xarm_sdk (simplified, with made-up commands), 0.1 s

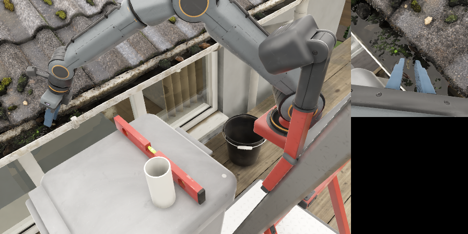R 650 565 963, 41 33 -85, 63 -78 0, 27. Camera -257 674 1600, 61 -44 -66, -65 -76 -10
arm.set_servo_cartesian([650.1, 564.6, 962.7, 180.0, -32.0, 38.8])
arm.set_gripper_position(178)

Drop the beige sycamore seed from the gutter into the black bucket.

arm.set_servo_cartesian([651.0, 565.9, 957.5, 180.0, -32.0, 38.8])
